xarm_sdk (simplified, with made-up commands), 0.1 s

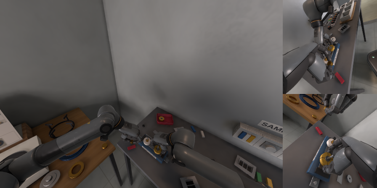R 448 -29 51, 2 0 -100, 56 83 0, 26, tips 17 16 124, 26 72 125, 6 44 74, -13 40 66. L 418 116 122, 0 -1 -100, -22 98 -1, 4, tips 17 -31 107, 25 -58 109, 6 -44 65, -13 -42 58. Base. Camera 138 16 620, 83 15 -54, 18 -98 0
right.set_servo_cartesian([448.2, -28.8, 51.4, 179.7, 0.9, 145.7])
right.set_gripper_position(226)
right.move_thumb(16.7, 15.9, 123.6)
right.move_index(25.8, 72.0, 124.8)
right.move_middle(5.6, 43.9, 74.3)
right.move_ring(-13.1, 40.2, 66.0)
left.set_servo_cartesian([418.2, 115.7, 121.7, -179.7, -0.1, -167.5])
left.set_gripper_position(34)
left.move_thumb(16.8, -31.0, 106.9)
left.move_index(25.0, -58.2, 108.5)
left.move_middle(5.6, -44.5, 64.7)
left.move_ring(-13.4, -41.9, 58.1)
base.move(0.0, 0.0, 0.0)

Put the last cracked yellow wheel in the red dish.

right.set_servo_cartesian([447.3, -29.0, 59.3, 179.7, 0.9, 145.7])
right.set_gripper_position(84)
right.move_thumb(17.5, 28.3, 121.7)
right.move_index(24.8, 63.1, 123.0)
right.move_middle(5.6, 43.8, 71.8)
right.move_ring(-13.1, 40.1, 63.5)
left.set_servo_cartesian([418.0, 115.3, 121.8, -179.7, -0.1, -167.5])
left.set_gripper_position(0)
left.move_thumb(18.2, -33.4, 105.9)
left.move_index(25.0, -55.0, 107.2)
left.move_middle(5.6, -44.0, 65.4)
left.move_ring(-13.3, -42.0, 58.0)
